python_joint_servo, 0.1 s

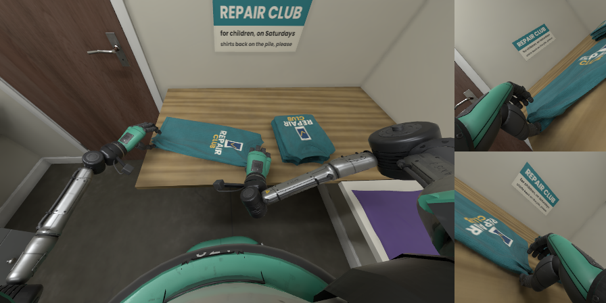R joints 68 42 -118 124 -15 -107 123, 407 -159 36, 50 -20 -84, 78 -31 54, 45, tips 15 17 125, 21 77 126, 4 77 125, -12 77 122, -28 79 109. L joints 11 34 -11 88 97 -29 -68, 571 221 40, 51 -35 -79, -64 46 -62, 46, tips 15 -16 125, 21 -77 125, 4 -77 125, -13 -77 121, -27 -80 109. Torso joints 286. Base. Head -9 49. Camera 111 -11 531, 58 -10 -81, -15 -99 1
right.servo_j([1.190, 0.730, -2.067, 2.165, -0.259, -1.861, 2.141])
right.gripper.move(0.045)
right.move_thumb(0.015, 0.017, 0.125)
right.move_index(0.021, 0.077, 0.126)
right.move_middle(0.004, 0.077, 0.125)
right.move_ring(-0.012, 0.077, 0.122)
right.move_little(-0.028, 0.079, 0.109)
left.servo_j([0.185, 0.597, -0.199, 1.538, 1.701, -0.512, -1.180])
left.gripper.move(0.046)
left.move_thumb(0.015, -0.016, 0.125)
left.move_index(0.021, -0.077, 0.125)
left.move_middle(0.004, -0.077, 0.125)
left.move_ring(-0.013, -0.077, 0.121)
left.move_little(-0.027, -0.080, 0.109)
torso.move(0.286)
base.move(0.000, 0.000, 0.000)
head.move(-0.150, 0.861)

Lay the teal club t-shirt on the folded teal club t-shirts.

right.servo_j([1.199, 0.750, -2.067, 2.207, -0.255, -1.854, 2.128])
right.gripper.move(0.046)
right.move_ring(-0.013, 0.077, 0.121)
left.servo_j([0.154, 0.626, -0.183, 1.585, 1.698, -0.508, -1.149])
left.move_thumb(0.015, -0.017, 0.125)
left.move_little(-0.027, -0.079, 0.110)
